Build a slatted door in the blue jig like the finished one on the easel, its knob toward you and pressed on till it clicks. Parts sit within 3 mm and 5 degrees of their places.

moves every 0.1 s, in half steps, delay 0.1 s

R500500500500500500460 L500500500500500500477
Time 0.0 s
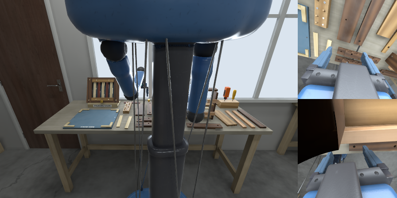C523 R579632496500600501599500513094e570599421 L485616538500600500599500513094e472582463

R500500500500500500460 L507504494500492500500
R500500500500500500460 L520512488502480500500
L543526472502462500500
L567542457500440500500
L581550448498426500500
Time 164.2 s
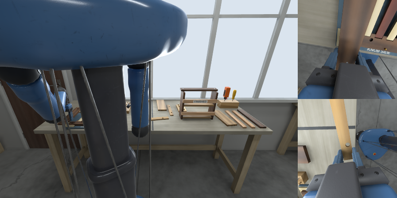C523 R490645481517598503516501401031e491611405 L339645481500600500600500500056e373593411

B531483500
B529484500
B524486500
B518490500
B510494500
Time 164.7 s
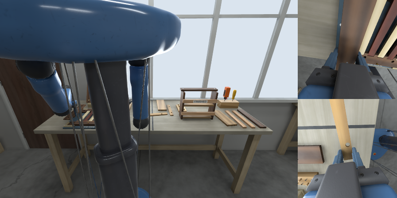C523 R490646500517598502516500401031e491611423 L338646500500600499600500500056e372593429

hold
hold
hold
hold
hold
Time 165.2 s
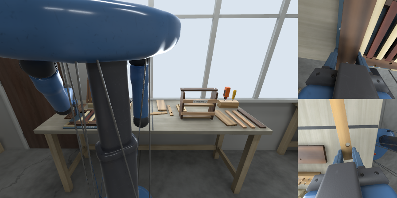C523 R490645503517598503516500401031e491611426 L338645503500600500600500500056e373593431

hold
R489500504500488500500 L501510506504500499500 B500500500
R471496506500472500500 L502520508506500501500
R450494513500450500500 L499532506506500501500
R430494519500430500500 L499538506506500501500
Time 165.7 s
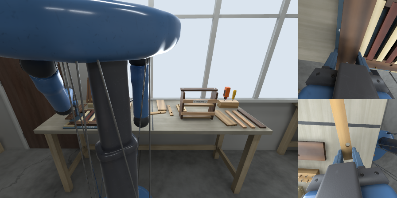C523 R487645504517598504526500403031e491611426 L339648505500600501600500500056e373593431

R419496523500420500500 L501532504
R413496525500416502500 L501520504502500500500
R411494525498416502500 L500508502
R413492525500416500500
R413492523500414502500
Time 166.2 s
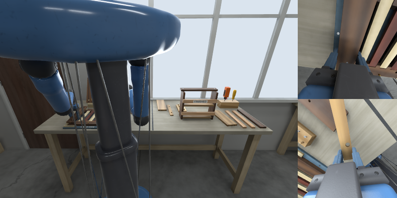C523 R465644510510599514585500447031e491612432 L339655506500600504600500500056e373593431

R412494521500414502500
R410494521500414500500
R411494523500416500500
R413494523500416502500
R415494522500416502500
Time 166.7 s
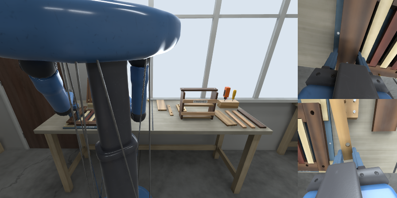C523 R441642516496599516597499525031e484611443 L339655505500600504600500500056e373593431

R418498536500420502500
R423506551500428502500
R433514570500440500500
R446518581502452502500
R461514568502466502500
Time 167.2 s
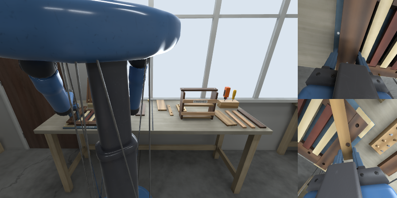C523 R419644528486599509557500582031e472607460 L339655505500600504600500500056e373593431

R477510544502480502500
R490504521
R501498504500498500500
hold
hold
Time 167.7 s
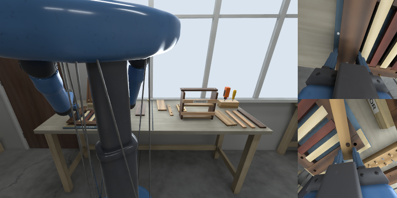C523 R412646538484598507541500591031e466602469 L339655506500600504600500500056e373593431

R500500500
hold
R500500500500500502500
R500500498
hold
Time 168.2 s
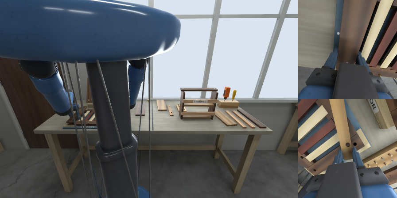C523 R412646538484598507541500591031e466602469 L339655506500600504600500500056e373593431

hold
hold
L500502500
L500506500
L500508500502500500500
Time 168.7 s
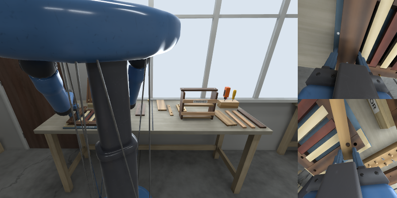C523 R412647538484598507541501591031e466602469 L339656505500600504600500500056e373593431

L502508500
L502508500
L502508500
L500506498
L499504496
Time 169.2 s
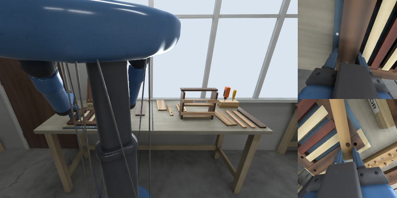C523 R412647538484598507541501591031e466602469 L339658506500600505600500500056e373593431

L501502494498500500500
L501500496494500501500
L502502500492500500500
L504504501
L504504501
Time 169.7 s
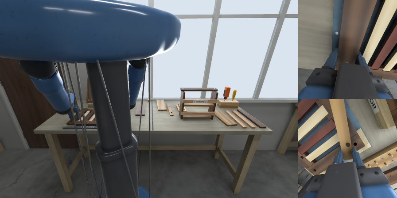C523 R412647538484598507541501591031e466602469 L339659505500600500600500500056e372592432

L502504500
L502502500
hold
hold
L500500500500502500500
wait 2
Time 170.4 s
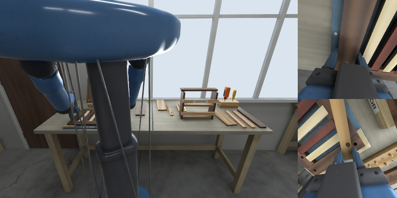C523 R412647538484598507541501591031e466602469 L339660505500600500600500500056e372592433

L502500500500500500510
L502500500500500500507
hold
hold
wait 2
R498498500500498500500 L500498500
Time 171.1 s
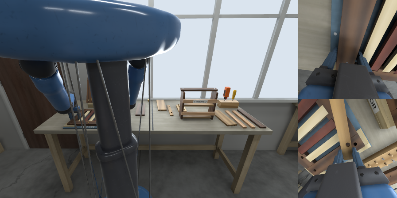C523 R412647538484598507541501591031e466602469 L340661505500600500600500500063e372592433

R489498504502488500500 L500490498
R474498512502476500500 L498478498
R457500519500458500500 L495458495
R448504523500448500500 L487444486
R456514522500456500500 L470450465
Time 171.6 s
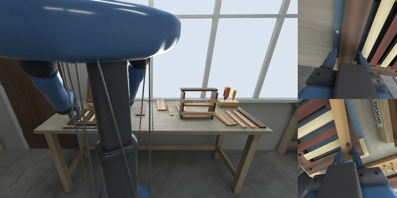C523 R405647541483599503518500598031e463599473 L339654504500600500600500500063e373592432

R470520515502472502500 L453466445
R487518505502488502500 L439484425
R496512499 L431494417
R502506498 L431498417
R502502500500500500500 L437500425
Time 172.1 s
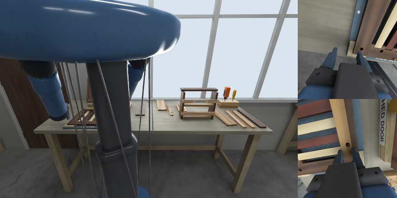C523 R399651544482598501500499600031e457594479 L324648486501600500600499500063e369597422

L454500446
L471502467
L487500486
hold
hold
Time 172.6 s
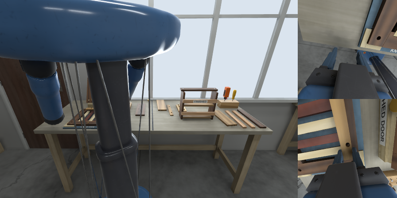C523 R400652544483598500500500600031e457594479 L315648476501600500600499500063e366599416

hold
hold
R500498498
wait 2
R502498500
R500500498
R499504496
R497508497
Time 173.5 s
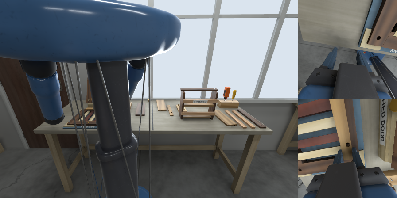C523 R400651543483598500500500600031e457594479 L315648476500600500600500500063e367599416

R500510498
R500510498
R500510498
R500506500
hold
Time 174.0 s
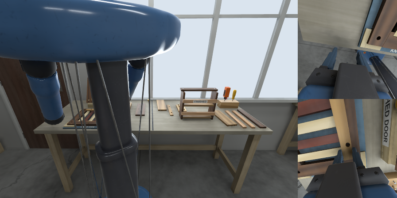C523 R399654543483598500500500600031e457594478 L315648476500600500600500500063e367599416

hold
hold
R500498500498500500512
hold
hold
hold
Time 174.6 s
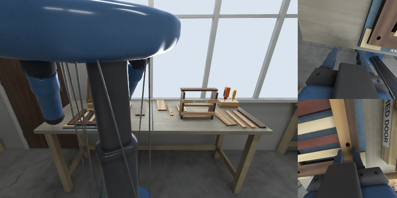C523 R399654543483598500500500600031e457594479 L315648476500600500600500500063e367599416

hold
hold
R502496498
R502486500
R513476501500502500500
R531466502500508500500
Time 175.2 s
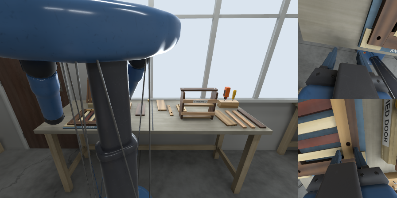C523 R400653543483598500500500600043e457594479 L315648476500600500600500500063e367599416

R562468503500518498500
R593478505499526496500
R614492506499532496500
R620498507499534496500
R622498507499534496500
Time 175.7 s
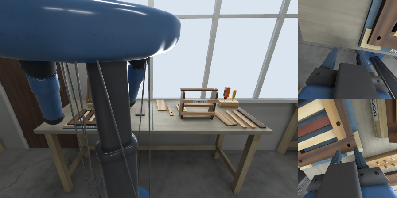C523 R419647544484599503519500598043e467600474 L315648476501600500600499500063e367599416

R620498507499534496500
R620498507499534494500
R622498507497534495500
R622498509497534497500
R622498507497534497500
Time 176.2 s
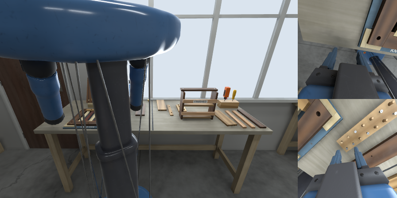C523 R452646547489599506550500587043e480605468 L315648476501600500600499500063e367599416

R622498507497534497500
R622498507497534495500
R622498507497534495500
R620498507497534497500
R620498507497534497500
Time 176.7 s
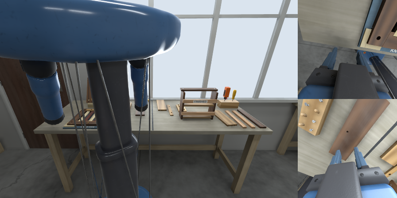C523 R486646549494600506575501566043e489606468 L315648476500600500600500500063e367599416

R620498507497534497500
R622498505497534497500
R622498505497534497500
R620498505495534497500
R620496507496534499500
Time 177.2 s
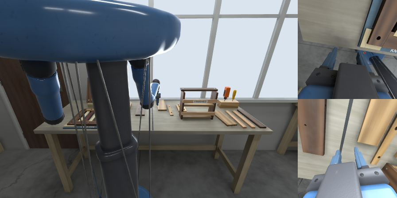C523 R516646551498600504591501542043e500603473 L315648476500600500600500500063e367599416

R618496508496534499500
R616498506498532498500
R599506503497528497500
R570514501498520498500
R539518502500512498500
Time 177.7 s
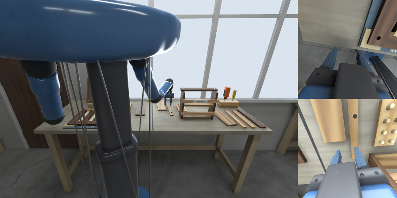C523 R550646553499600500600501509043e514595482 L315648476500600500600500500063e367599416

R516516501
R502510500
hold
R498500500
hold
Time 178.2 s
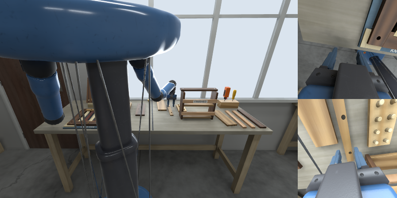C523 R556649554500600500600500504043e517593484 L315648476500600500600500500063e367599416

hold
R500510500500500500504
R500524500
R500538500
R500544500
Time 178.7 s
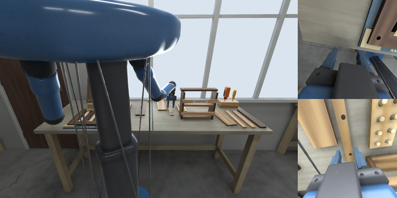C523 R556653554500600500600500504047e516593484 L315648476500600500600500500063e367599416

R502544500
R502538500
R500526500
R500514498
R500506500500500500500
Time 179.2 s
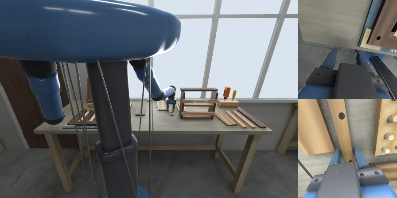C523 R556663554500600500600500504047e517592485 L315648476500600500600500500063e367599416

hold
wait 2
R500498498500500500460
R500498498500500500460
R500500500500500500460
R500500500500500500462
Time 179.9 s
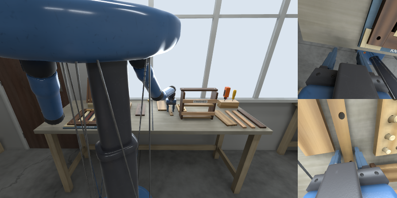C523 R556663554500600500600500504038e517592485 L315648476500600500600500500063e367599416

hold
hold
R500494500
R500486500
R498464498
R496438499
